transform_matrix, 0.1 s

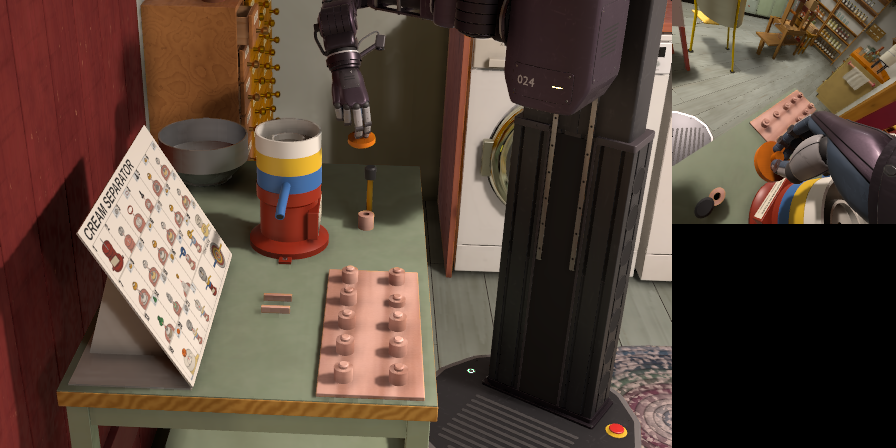R 305 -271 226, -16 1 -99, 69 72 -11, 6, tips 13 30 104, 20 50 105, 5 48 105, -8 34 48, -18 35 43. Base. Camera 1696 697 892, -72 -53 -45, -60 80 2
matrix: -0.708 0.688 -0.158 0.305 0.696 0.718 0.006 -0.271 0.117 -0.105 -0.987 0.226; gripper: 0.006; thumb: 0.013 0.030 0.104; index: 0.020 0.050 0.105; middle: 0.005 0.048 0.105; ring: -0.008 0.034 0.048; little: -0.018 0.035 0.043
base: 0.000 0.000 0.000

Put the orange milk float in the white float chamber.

matrix: -0.604 0.782 -0.155 0.329 0.788 0.615 0.029 -0.303 0.118 -0.105 -0.988 0.263; gripper: 0.000; thumb: 0.014 0.041 0.100; index: 0.019 0.042 0.103; middle: 0.005 0.044 0.102; ring: -0.009 0.035 0.047; little: -0.018 0.035 0.042
